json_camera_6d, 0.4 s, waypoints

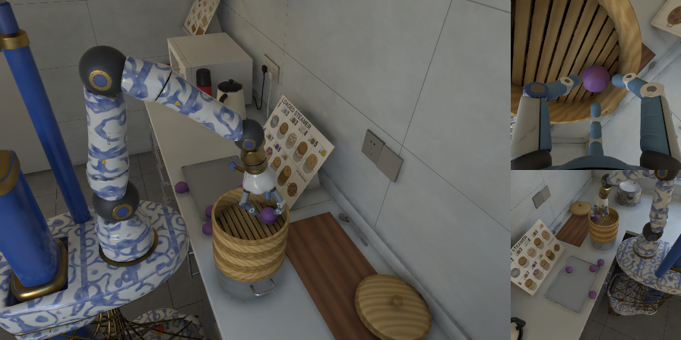R 30 99 999, 18 72 67, 91 -38 17, 55, tips 0 -35 146, 31 18 147, -31 18 147. Base. Camera 968, 3 -78 -62
{"arm": {"position": [0.030, 0.099, 0.999], "rotation": [-0.378, -0.581, 0.721, 0.908, -0.385, 0.165], "gripper": 0.055, "thumb": [0.000, -0.035, 0.146], "index": [0.031, 0.018, 0.147], "middle": [-0.031, 0.018, 0.147]}, "base": [0.000, 0.000, 0.000]}

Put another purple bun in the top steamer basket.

{"arm": {"position": [0.005, 0.027, 0.998], "rotation": [-0.378, -0.580, 0.721, 0.913, -0.360, 0.190], "gripper": 0.061, "thumb": [0.000, -0.038, 0.146], "index": [0.033, 0.019, 0.147], "middle": [-0.033, 0.019, 0.147]}, "base": [0.000, 0.000, 0.000]}
